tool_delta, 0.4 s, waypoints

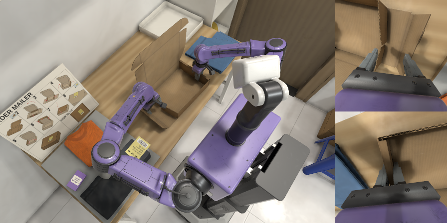R 173 1072 787, 0 100 2, -65 1 -76, 17. L -83 1006 551, 16 97 19, -63 25 -73, 71. Base. Camera 1867, -1 89 46, 100 1 0

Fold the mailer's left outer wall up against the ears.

R500502510498501499483 L499553518527501499500 B500500500
